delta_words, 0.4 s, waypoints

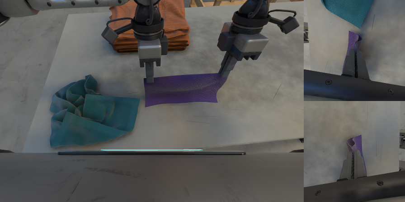R 219 306 254, 3 97 -25, 8 -25 -97, 2. L -6 307 235, 2 97 -25, -8 25 97, 2. Base. Head 0 63. Camera 1230, 0 89 46, 100 0 0

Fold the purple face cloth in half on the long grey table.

R left 2 down 20 away 23 tipnear 4 tipright 1 close 2 L left 2 down 19 away 23 tipnear 4 tipright 1 close 2 B500500500
